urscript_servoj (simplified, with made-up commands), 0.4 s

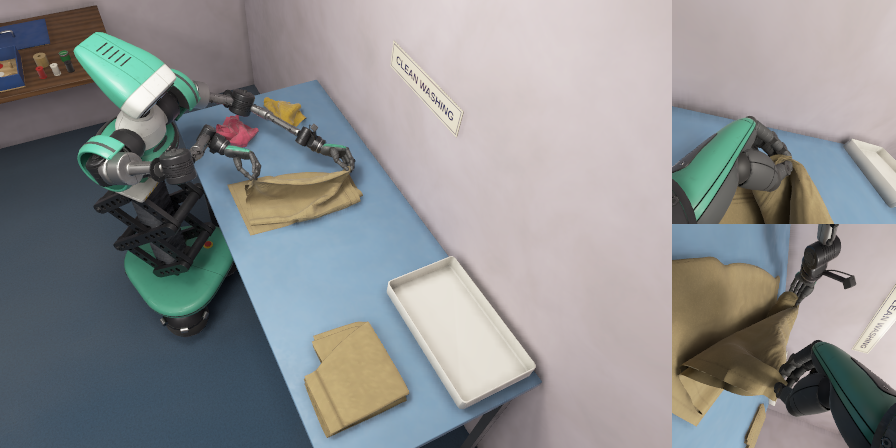R joints 119 2 -109 119 -137 100 -126, 441 46 954, 60 -61 -52, 71 70 0, 0, tips 18 46 121, 22 62 127, 4 59 126, -12 53 122, -27 55 110. L joints 53 46 -46 79 19 -21 119, 748 265 903, 66 -67 -34, -71 -70 0, 0, tips 15 -45 122, 18 -61 126, 3 -57 125, -13 -52 122, -28 -54 110. Torso joints 202. Base. Camera 1150 -1123 2320, -19 60 -77, 94 33 2
right: servoj([2.0828, 0.0330, -1.9089, 2.0804, -2.3987, 1.7540, -2.1905])
right: rq_move(255)
right: set_thumb([0.018, 0.046, 0.121])
right: set_index([0.022, 0.062, 0.127])
right: set_middle([0.004, 0.059, 0.126])
right: set_ring([-0.012, 0.053, 0.122])
right: set_little([-0.027, 0.055, 0.110])
left: servoj([0.9281, 0.7994, -0.7960, 1.3705, 0.3351, -0.3588, 2.0810])
left: rq_move(255)
left: set_thumb([0.015, -0.045, 0.122])
left: set_index([0.018, -0.061, 0.126])
left: set_middle([0.003, -0.057, 0.125])
left: set_ring([-0.013, -0.052, 0.122])
left: set_little([-0.028, -0.054, 0.110])
set_torso([0.202])
set_base([0.000, 0.000, 0.0000])

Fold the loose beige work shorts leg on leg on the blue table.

right: servoj([2.0573, -0.0155, -1.9121, 2.0619, -2.3948, 1.7730, -2.1608])
right: set_thumb([0.020, 0.070, 0.108])
right: set_index([0.020, 0.039, 0.117])
right: set_middle([0.004, 0.049, 0.121])
left: servoj([0.9100, 0.8153, -0.7906, 1.3806, 0.3321, -0.3518, 2.0804])
left: set_thumb([0.019, -0.073, 0.107])
left: set_index([0.019, -0.039, 0.118])
left: set_middle([0.005, -0.048, 0.121])
left: set_little([-0.028, -0.055, 0.110])
